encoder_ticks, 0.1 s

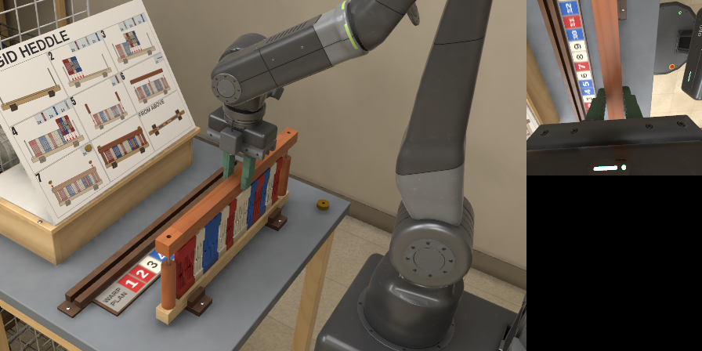R joints -12 16 109 0 54 -78, 406 5 189, 2 0 -100, -100 0 -2, 26. Torso joints 503. Base. Camera -11 744 801, 36 -73 -58, -86 -50 9
1915,2228,3290,2047,2662,1160,26,503,0,0,2048

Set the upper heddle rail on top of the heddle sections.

1916,2233,3293,2047,2654,1159,0,503,0,0,2048
